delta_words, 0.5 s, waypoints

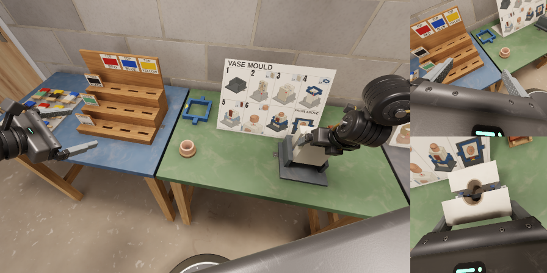R 378 506 375, 9 90 43, 98 0 -20, 100. L -336 373 334, 45 51 73, 66 36 -66, 110. Base. Camera 651, 0 77 63, 100 0 0

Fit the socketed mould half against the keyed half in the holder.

R right 5 down 37 away 20 close 10 L right 0 B500500500
